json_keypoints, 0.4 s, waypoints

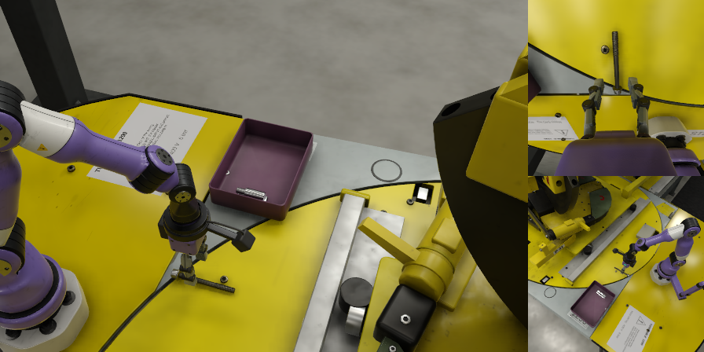R 255 -50 53, -1 0 -100, -67 -74 0, 38. Camera 149 -560 850, 28 60 -75, 90 -44 -2
{"arm": {"points": [255.5, -49.8, 172.7, 274.3, -28.1, 52.7, 235.3, -71.3, 52.8]}}

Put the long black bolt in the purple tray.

{"arm": {"points": [254.3, -50.4, 137.9, 267.2, -36.5, 17.8, 241.7, -64.8, 17.9]}}
